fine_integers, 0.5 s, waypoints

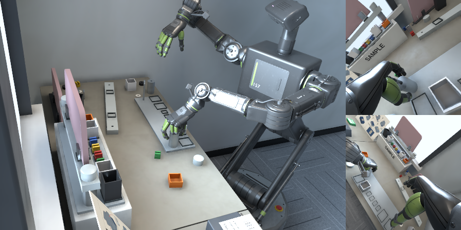R 336 -360 331, 0 0 -100, 100 0 0, 96, tips 15 -12 123, 21 106 124, 4 106 125, -13 107 122, -28 104 102. L 496 -161 68, 1 1 -100, -92 40 0, 50, tips 15 -14 124, 24 -79 125, 6 -79 125, -10 -40 61, -22 -40 55. Base. Camera 1375 570 879, -64 -55 -53, -69 71 10
33622,-35986,33073,-22196,-22201,-10,9600,1492,-1202,12307,2112,10563,12425,394,10632,12533,-1256,10667,12163,-2816,10435,10223,49638,-16061,6827,-17194,26146,94,4998,1455,-1394,12427,2360,-7879,12534,610,-7905,12483,-998,-4003,6138,-2207,-3994,5491,0,0,0

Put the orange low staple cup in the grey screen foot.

33623,-36038,33052,-22202,-22209,5,9600,1492,-1200,12307,2112,10562,12425,393,10631,12533,-1256,10666,12164,-2816,10434,10224,49628,-14013,11377,-17196,26144,91,5021,1461,-1418,12432,2359,-7842,12550,603,-7910,12478,-995,-3991,6470,-2103,-3900,5903,1,-1,0
